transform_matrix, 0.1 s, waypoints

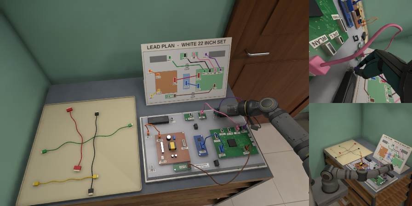R 650 -73 895, 50 9 -86, 11 98 16, 0, tips 11 34 103, 13 48 105, 5 38 53. Base. Camera 229 274 1601, 58 -7 -81, -12 -99 0
matrix: -0.861 0.105 0.498 0.650 0.172 0.981 0.090 -0.073 -0.479 0.163 -0.863 0.895; gripper: 0.000; thumb: 0.011 0.034 0.103; index: 0.013 0.048 0.105; middle: 0.005 0.038 0.053
base: 0.000 0.000 0.000

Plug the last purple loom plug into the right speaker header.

matrix: -0.856 0.134 0.500 0.650 0.215 0.971 0.107 -0.074 -0.471 0.199 -0.860 0.884; thumb: 0.019 0.064 0.086; index: 0.020 0.017 0.085; middle: 0.005 0.038 0.052
